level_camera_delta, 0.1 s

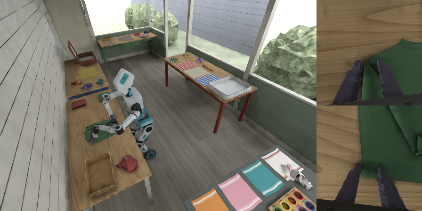R -605 1484 1308, -3 100 6, -44 -6 89, 33. L -896 1474 1151, -56 81 -16, -44 -12 89, 33. Base. Camera 1506, -3 64 77, 100 5 0

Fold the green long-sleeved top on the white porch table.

R500501500 L501502500 B500500500
